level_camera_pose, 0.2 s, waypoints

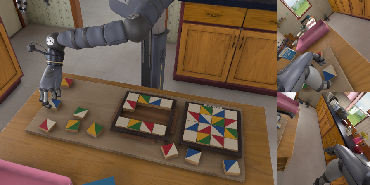R -463 490 1103, 0 100 0, -75 0 -66, 96, tips 15 -12 123, 21 106 124, 4 106 125, -13 107 122, -28 104 102. L -342 696 723, 0 100 0, 21 0 98, 54, tips 15 -12 124, 24 -81 125, 6 -81 125, -10 -40 66, -21 -39 60. Base. Camera 754, 0 68 74, 100 0 0
R384623526500600500425500434096t500500500i500500500m500500500r500500500l500500500 L414674431500600500521500598054t500500500i500500500m500500500r500500500l500500500 B500500500

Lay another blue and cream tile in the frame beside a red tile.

L415678431500600500521500598046t500495500i500504500m500505500
